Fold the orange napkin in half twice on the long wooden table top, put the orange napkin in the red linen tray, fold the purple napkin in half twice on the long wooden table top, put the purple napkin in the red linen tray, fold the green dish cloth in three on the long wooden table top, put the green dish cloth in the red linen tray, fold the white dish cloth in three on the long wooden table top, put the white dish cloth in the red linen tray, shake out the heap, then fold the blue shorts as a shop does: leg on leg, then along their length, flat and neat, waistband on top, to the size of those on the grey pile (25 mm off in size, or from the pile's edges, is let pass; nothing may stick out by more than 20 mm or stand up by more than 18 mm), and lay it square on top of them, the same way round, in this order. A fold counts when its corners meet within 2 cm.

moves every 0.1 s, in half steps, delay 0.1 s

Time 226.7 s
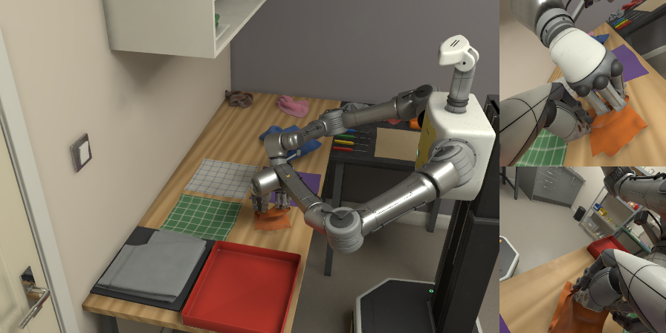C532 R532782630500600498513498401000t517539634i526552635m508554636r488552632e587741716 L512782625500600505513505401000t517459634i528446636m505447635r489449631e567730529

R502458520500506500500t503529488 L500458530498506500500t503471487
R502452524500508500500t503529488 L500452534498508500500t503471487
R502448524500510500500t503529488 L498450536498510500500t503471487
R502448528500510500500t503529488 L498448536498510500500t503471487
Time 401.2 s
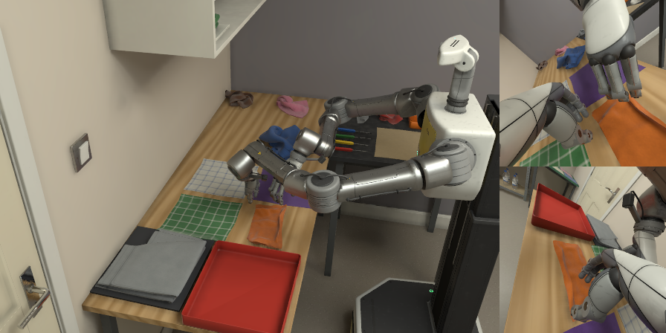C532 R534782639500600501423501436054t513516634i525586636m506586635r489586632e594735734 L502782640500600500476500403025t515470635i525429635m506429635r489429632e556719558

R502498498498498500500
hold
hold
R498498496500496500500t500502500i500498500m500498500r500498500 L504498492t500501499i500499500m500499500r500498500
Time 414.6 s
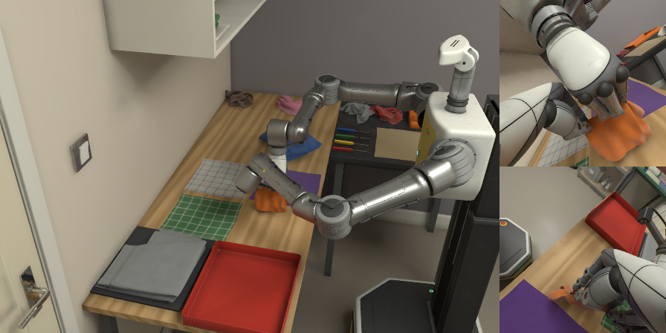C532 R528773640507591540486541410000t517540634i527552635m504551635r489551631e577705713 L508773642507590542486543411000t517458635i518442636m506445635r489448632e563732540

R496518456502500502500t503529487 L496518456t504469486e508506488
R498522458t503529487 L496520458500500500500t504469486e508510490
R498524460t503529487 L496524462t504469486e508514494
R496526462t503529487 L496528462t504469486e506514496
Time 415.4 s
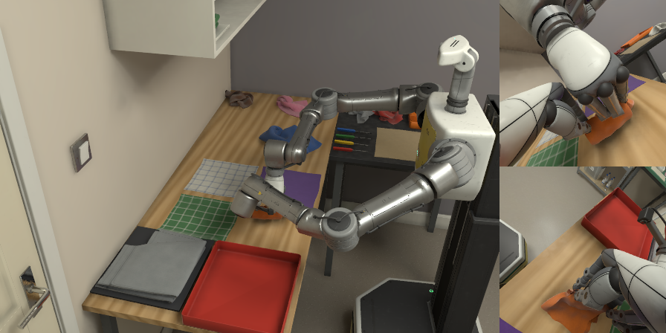C532 R526784622507591541486542410000t517540634i527552635m504551635r489551631e573712695 L506784625507590543486543411000t517458635i518442636m506445635r489448632e567736533

R498528464t503529487 L498528464t504469486
R498530464t503529487 L496528466t504469486
R498530464t503529487 L496528466t504469486
R498528468t503529487 L498528470t504469486
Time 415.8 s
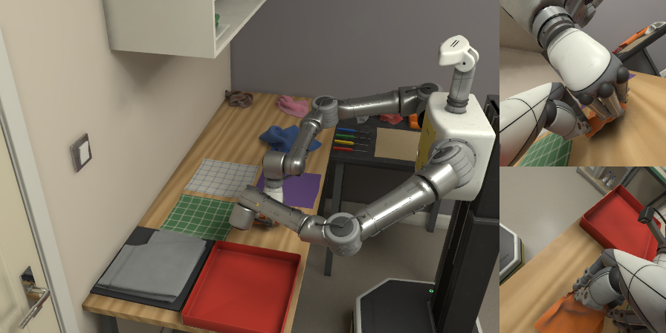C532 R525791614507591541486542410000t517540634i527552635m504551635r489551631e573716686 L504791617507590543486543411000t517458635i518442636m506445635r489448632e569739532

R498524472t503529487 L498524474t504469486
R500518480t503529487 L498516480t504469486
R500510488t503529487 L500510486t504469486
R502504494t503529487 L502504494t504469486
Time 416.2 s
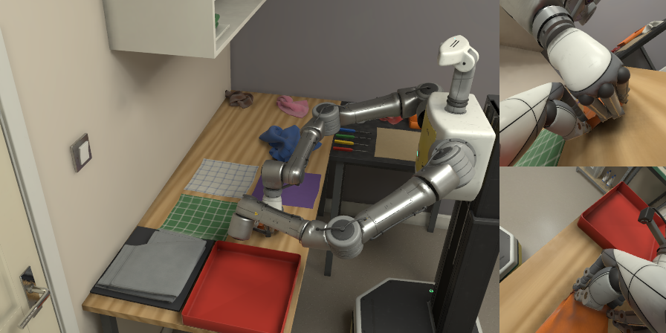C532 R524795609507591541486542410000t517540634i527552635m504551635r489551631e574719679 L504795612507590543486543411000t517458635i518442636m506445635r489448632e570741532

Rt503529487 Lt504469486
Rt503529487 Lt504469486
Rt503529487 Lt504469486
R502494502498500500500t503529487 L502494502t504469486e494492506
R504484502494500500500t503529487 L502484502496500502500t504469486
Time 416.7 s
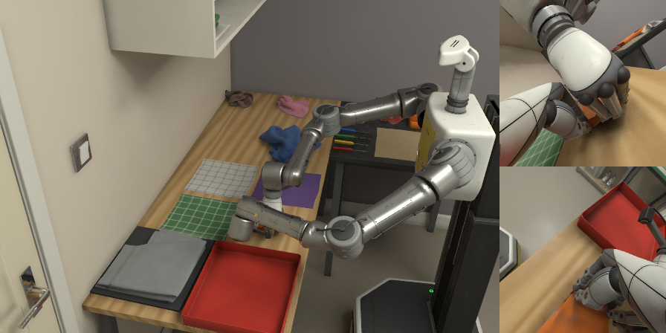C532 R524795609507591541486541410000t517540634i527552635m504551635r489551631e574720679 L504795612507590543486543411000t517458635i518442636m506445635r489448632e570740532

R504472502492500502500t503529487 L502472500492500502500t504469486
R504458502488500504500t503529487e496484526 L504458502486500502500t504469486
R502448500482500502500t503529487e498480534 L502448500482500502500t504469486
R502442498478500502500t503529487 L502442498480500502500t504469486
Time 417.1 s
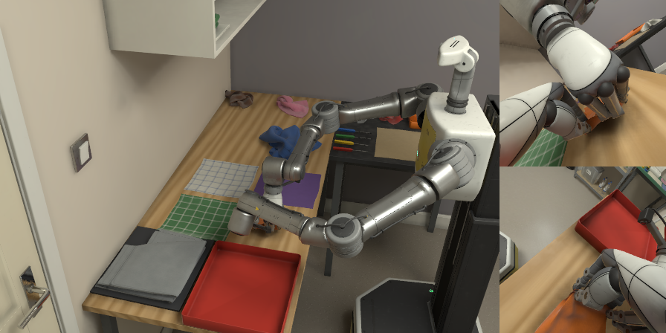C532 R524789609505594534486535407000t517540634i527552635m504551635r489551631e573716686 L504789611506593536486536408000t517458635i518442636m506445635r489448632e568734529

R502444498478500502500t503529487 L502442496478500504500t504469486
R502446496476502504500t503529487 L502444496476500504500t504469486
R502450494476502504500t503529487 L500448494476500504500t504469486
R502454492476500502500t503529487 L500452492476500504500t504469486
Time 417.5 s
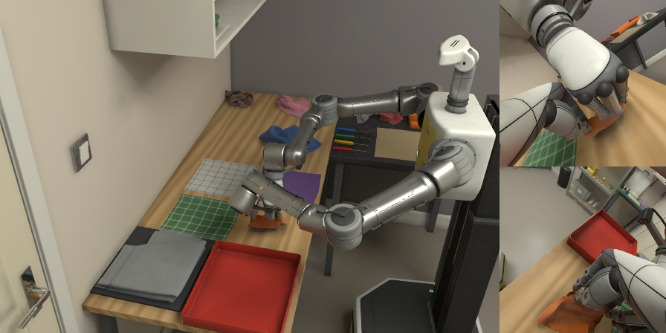C532 R523778607502598518484518403000t517540634i527552635m504550635r489551631e574715695 L503778610503598520485520403000t517458635i518442636m506445635r489448632e566723526

R500456488474500502500t503529487 L500454488474500504500t504469486
R500458486474500504500t503529487 L500456486474500504500t504469486e486448510
R500462486474500504500t503529487 L500460484476500504500t504469486e486452512
R502468486476500504500t503529487 L500466484478500502500t504469486
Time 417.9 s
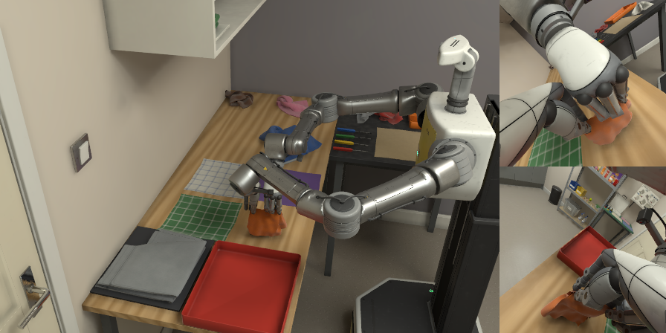C532 R523769603500600500485500401000t517540634i527552635m504550635r489551631e575717701 L503769606500600502485502401000t517458635i518442636m506445635r489448632e564712526

R500474486480500502500t503529487 L500472486480500502500t504469486
R500480488484500502500t503529487 L500480490484500502500t504469486
R502488492490500502500t503529487 L500486492488500502500t504469486
R502492496t503529487 L502492496t504469486
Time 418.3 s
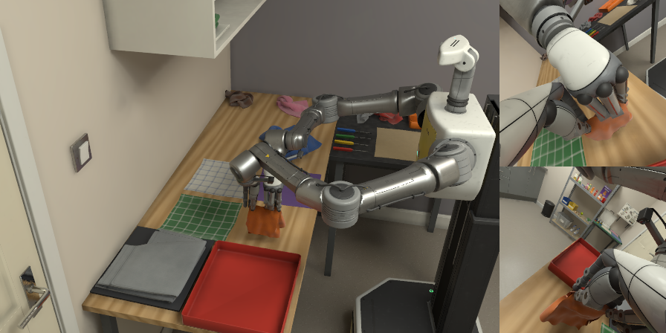C532 R522764600498599487485486402000t517540634i527552635m504550635r489551631e576719703 L502764602499599489485489402000t517458635i518442636m506445635r489448632e563707528

R504496500498500500500t503529487 Lt504469486
Rt503529487 Lt504469486
Rt503529487 Lt504469486
Rt503529487 Lt504469486
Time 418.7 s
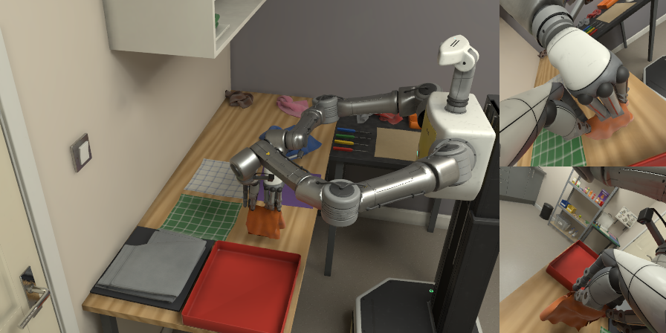C532 R522764599498599485485485402000t517540634i527552635m504550635r489551631e576719703 L502764602498599488485487402000t517458635i518442636m506445635r489448632e563707528

Rt503529487 Lt504469486
Rt503529487 Lt504469486
Rt503529487 Lt504469486
Rt503529487 Lt504469486
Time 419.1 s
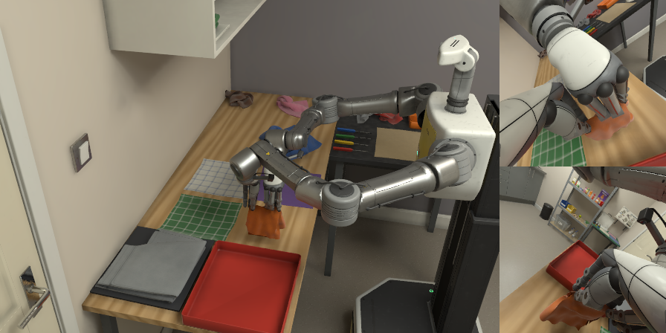C532 R522764599498599485485485402000t517540634i527552635m504550635r489551631e576720703 L502764602498599488485487402000t517458635i518442636m506445635r489448632e563707528

Rt503529487 Lt504469486
Rt503529487 Lt504469486
Rt503529487 Lt504469486
Rt503529487 Lt504469486
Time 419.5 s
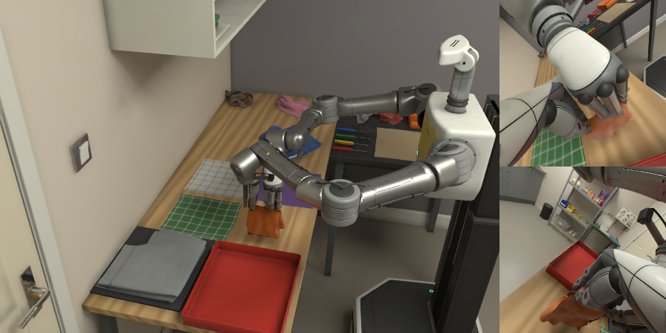C532 R522764599498599485485485402000t517540634i527552635m504550635r489551631e576720703 L502764602498599488485487402000t517458635i518442636m506445635r489448632e563707528

R502502502498500500500t503529487 L502502502498500500500t504469486
R504510502496500500500t503529487 L502510504496500500500t504469486
R504520506492500502500t503529487 L504520506492502502500t504469486
R504530510488502502500t503529487 L504530510488502502500t504469486
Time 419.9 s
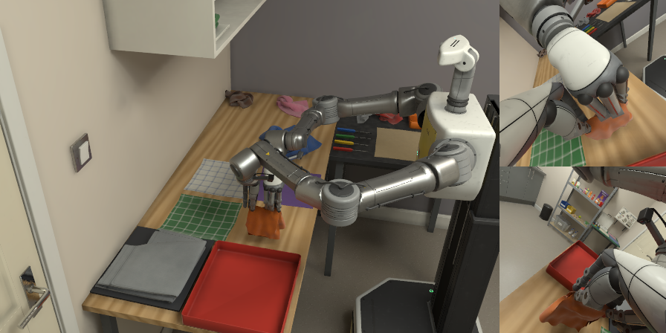C532 R522766599498599483485483403000t517540634i527552635m504550635r489551631e577722704 L502765602498599486485486402000t517458635i518442636m506445635r489448632e562707529

R506532518484502502500t503529487 L504532518486500502500t504469486
R508526526484500502500t503529487 L506526526484500504500t504469486
R508518534484500504500t503529487e520532538 L508516534482500504500t504469486
R510512544484500504500t503529487 L510510544484500504500t504469486
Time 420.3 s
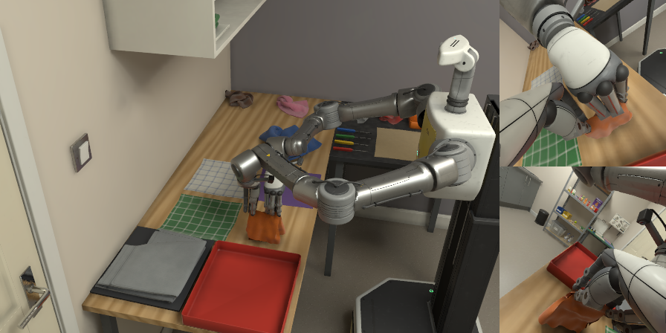C532 R523772603496596473485473405000t517540634i527552635m504550635r489551631e581730711 L503772605497597475485475404000t517458635i518442636m506445635r489448632e560708535

R512510554484500502500t503529488 L510508554486500504500t504469486e482494556
R510510556486500500500t503529488 L510508556486500502500t504469486
R510510552488500500500t503529487 L510510552488500502500t504469486
R510512548492500500500t503529487 L510512548492500502500t504469486
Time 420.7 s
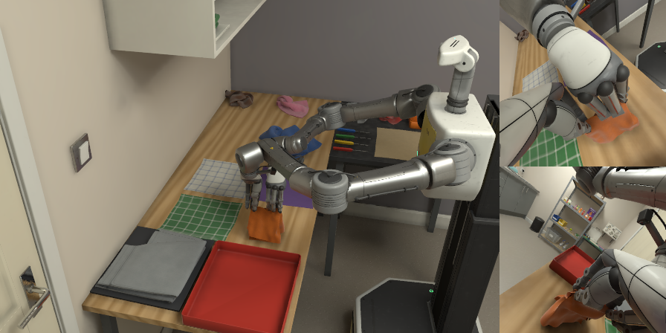C532 R524774613494593463485462409000t517540634i527552635m504550635r489551631e588737721 L504774616495594465486465408000t517457635i518442636m506445635r489448632e557708546

R510512548494500502500t503529487 L508512546494500502500t504469486
R510512546496500500500t503529487 L508512546494500502500t504469486
R510514546496500500500t503529487 L508514546t504469486
R510516542496500500500t503529487 L510516544498500502500t504469486
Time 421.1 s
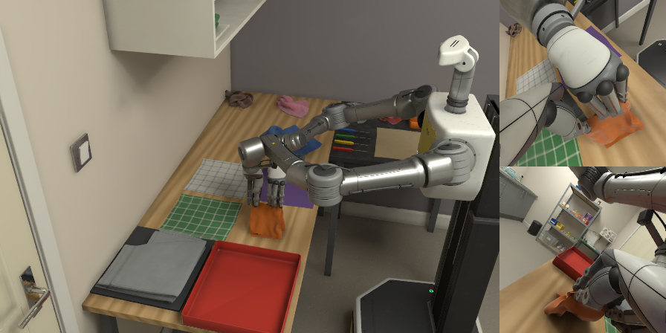C532 R526777623494591459486458410000t517540634i527552635m504550635r489551631e593741729 L506777625495592460486460409000t517457635i518442636m506445635r489448632e555709556

R508520542t503529487 L508518542498500502500t504469486
R508522540t503529487 L508522540t504469486
R508526540t503529487e516508516 L508526538t504469486
R508526538t503529487 L508528536t504469486
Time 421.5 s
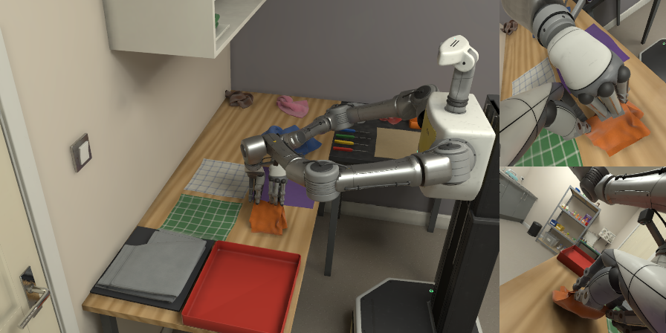C532 R527782632493590457486457411000t517540634i527552635m504550635r489551631e598744734 L507782635494591459486459410000t517457635i518442636m506445635r489448632e555713564

R508528536t503529487 L508526536t504469486
R508526536t503529487 L508526538t504469486
R508526538t503529487 L508526538t504469486
R510526538t503529487 L508528536t504469486
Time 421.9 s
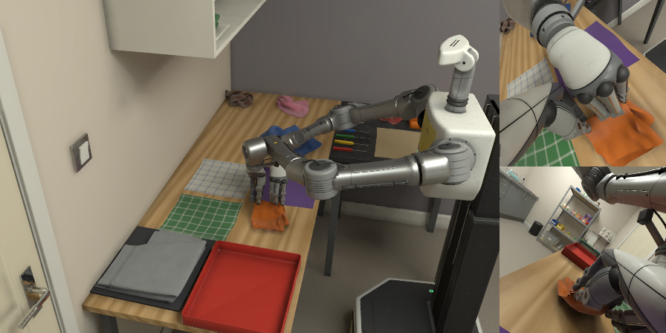C532 R528788640493590457486457411000t517540634i527552635m504550635r489551631e603746737 L509788643494591459486459410000t517457635i518442636m506445635r489448632e556716572

R508526536t503529487 L506526534t504469486e506512546
R508524532t503529487 L506524532t504469486
R506520528t503529487 L506518528t504469486
R506514520t503529487 L506514520t504469486
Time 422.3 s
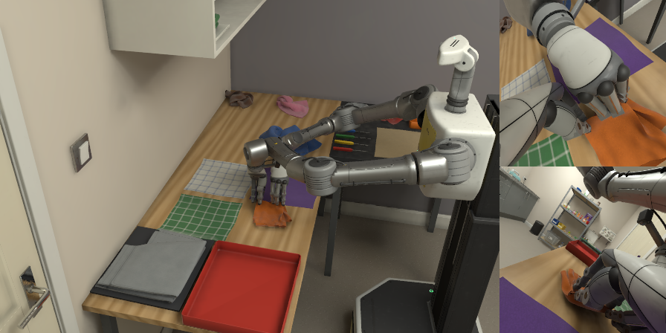C532 R530794648493590457486457411000t517540634i527552635m504550635r489551631e607749740 L510794650494591459486459410000t517457635i518442636m506445635r489448632e557719580

R504508512t503529487 L504508512t504469486
R504504504t503529487 Lt504469486
Rt503529487 Lt504469486
Rt503529487 L502498498t504469486
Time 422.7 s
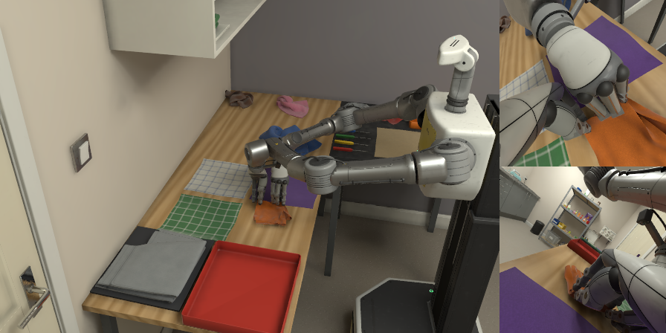C532 R530796650493590457486457411000t517540634i527552635m504550635r489551631e608750740 L510796653494591459486459410000t517457635i518442636m506445635r489448632e557720582

Rt503529487 Lt504469486
R502498500t503529487 Lt504469486
R504500502498500500500t503529487 L502500502t504469486
R504500506t503529487 L502502504498500500500t504469486
R504502508498500500500t503529487 L504502508496500500500t504469486
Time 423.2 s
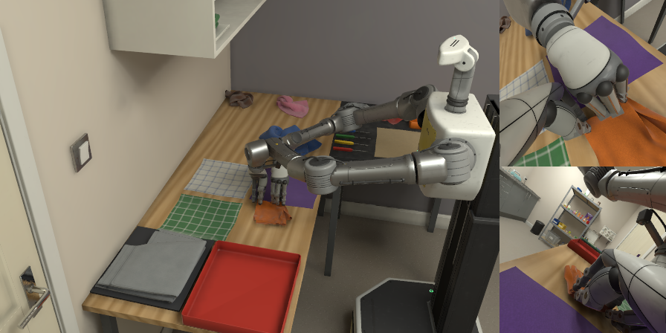C532 R530796651493590456486456411000t517540634i527552635m504550635r489551631e608750740 L510796654494591459486459410000t517457635i518442636m506445635r489448632e558720584

R504502512496500502500t503529487 L504502510496500502500t504469486
R506504514t503529487 L504502514496500502500t504469486
R506506516496500500500t503529487 L504502514496500502500t504469486
R504506514t503529487 L504502512t504469486
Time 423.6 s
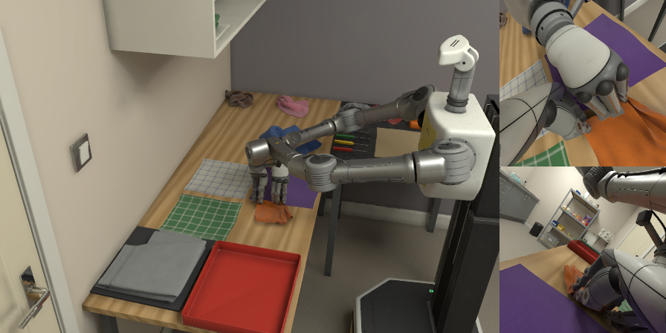C532 R531796654493589454486454412000t517540634i527552635m504550635r489551631e610752741 L511797656494590456487456411000t517457635i518442636m506445635r489448632e559720589

R504506512498500500500t503529487 L504504510498500500500t504469486
R504504508t503529487 L502502508498500500500t504469486
R504504506t503529487 L502500506t504469486
R502502502500500500500t503529487e496496498 L502500500t504469486
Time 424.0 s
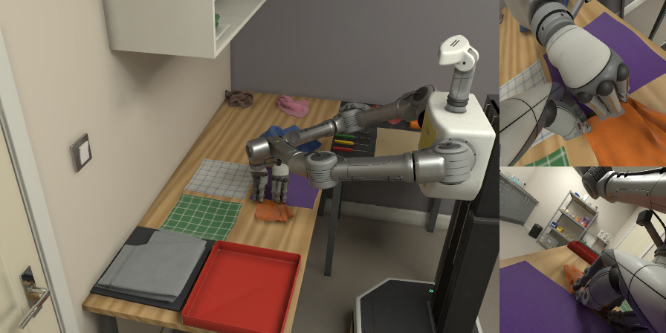C532 R531797656493588453486452413000t517540634i527553635m504550635r489551631e612753742 L511798659494589455487454412000t517457635i518442636m506445635r489448632e560721593

Rt503529487 Lt504469486
Rt503529487 Lt504469486
Rt503529487 Lt504469486
R502498500502500500500t503529487 L502494496t504469486
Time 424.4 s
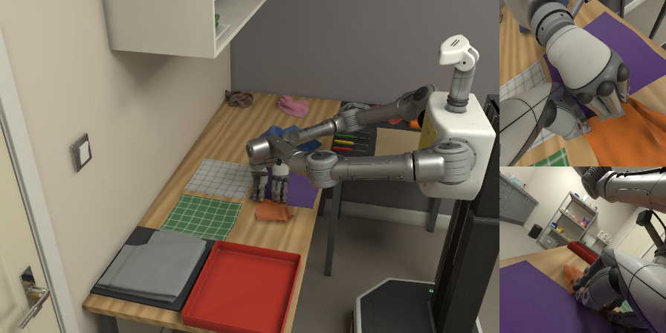C532 R531797656493588452486452414000t517540634i527553635m504550635r489551631e611752742 L511798659494589455487454412000t517457635i518442636m506445635r489448632e560721593

R504490498506500500500t503529487 L500486496506500500500t504469486
R504478494512500500500t503529487 L500474494512500498500t504469486
R504462492518500498500t503529487 L498462490516500498500t504469486
R504452490522500496500t503529487 L498452490520500498500t504469486
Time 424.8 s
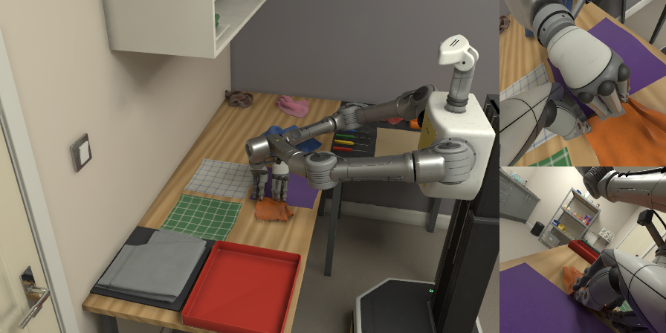C532 R531793656494591459486458410000t517540634i527552635m504550635r489551631e609747744 L511793659494592461486461409000t517457635i518442636m506445635r489448632e558719587

R504446492524500496500t503529487 L500448490524500496500t504469486
R504446492526500496500t503529487 L500448492526500496500t504469486
R502448494528500496500t503529487 L498448492528500496500t504469486e494492450
R502448492528500496500t503529487 L498448492528500496500t504469486
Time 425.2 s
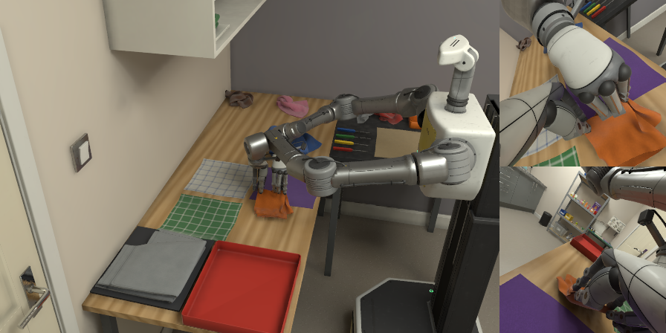C532 R531783656497597476485476404000t517540634i527552635m504550635r489551631e603734745 L511783659497597478485478404000t517457635i518442636m506445635r489448632e556717575

R504448492526500496500t503529487e464436490 L498448492528500496500t504469486
R504448494526500496500t503529487 L500452492528500496500t504469486
R504450496528500496500t503529487 L500452494528500496500t504469486
R504450494528502496500t503529487 L498452494526500496500t504469486
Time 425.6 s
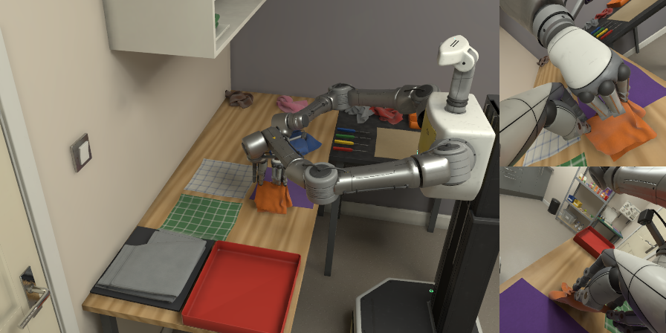C532 R531773656500600495485495401000t517540634i527552635m504550635r489551631e596722743 L511773659499600498485498401000t517457635i518442636m506445635r489448632e556718565

R504454494524500498500t503529487 L500456494524500496500t504469486
R504462496520500498500t503529487 L500462496520500496500t504469486
R504472498516500498500t503529487 L500472498516498498500t504469486
R504480500512500498500t503529487 L500480500512500498500t504469486
